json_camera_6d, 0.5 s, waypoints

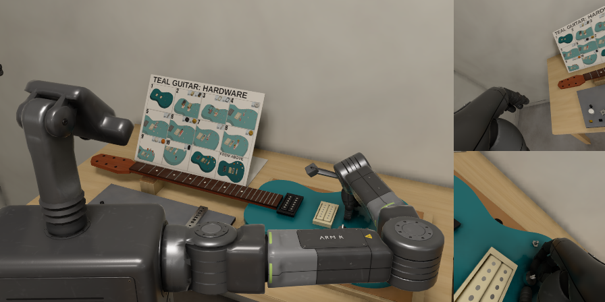R 329 165 1219, 7 87 49, 41 -47 78, 14, tips 17 26 107, 17 67 107, 7 44 74, -10 40 66, -21 39 59. L -519 -151 979, 3 86 51, -1 51 -86, 96, tips 15 12 123, 21 -106 124, 4 -106 125, -13 -107 122, -28 -104 102. Base. Camera 817, -2 -86 -51
{"right": {"position": [0.329, 0.165, 1.219], "rotation": [-0.910, -0.148, 0.387, 0.409, -0.469, 0.783], "gripper": 0.014, "thumb": [0.017, 0.026, 0.107], "index": [0.017, 0.067, 0.107], "middle": [0.007, 0.044, 0.074], "ring": [-0.010, 0.040, 0.066], "little": [-0.021, 0.039, 0.059]}, "left": {"position": [-0.519, -0.151, 0.979], "rotation": [1.000, -0.023, -0.020, -0.005, 0.515, -0.857], "gripper": 0.096, "thumb": [0.015, 0.012, 0.123], "index": [0.021, -0.106, 0.124], "middle": [0.004, -0.106, 0.125], "ring": [-0.013, -0.107, 0.122], "little": [-0.028, -0.104, 0.102]}, "base": [0.000, 0.000, 0.000]}

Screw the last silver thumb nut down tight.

{"right": {"position": [0.338, 0.169, 1.213], "rotation": [-0.912, -0.194, 0.360, 0.409, -0.471, 0.782], "gripper": 0.014, "thumb": [0.017, 0.026, 0.107], "index": [0.017, 0.067, 0.107], "middle": [0.007, 0.044, 0.074], "ring": [-0.010, 0.040, 0.066], "little": [-0.021, 0.039, 0.059]}, "left": {"position": [-0.518, -0.151, 0.979], "rotation": [1.000, -0.015, -0.014, -0.005, 0.507, -0.862], "gripper": 0.096, "thumb": [0.015, 0.012, 0.123], "index": [0.021, -0.106, 0.124], "middle": [0.004, -0.106, 0.125], "ring": [-0.013, -0.107, 0.122], "little": [-0.028, -0.104, 0.102]}, "base": [0.000, 0.000, 0.000]}
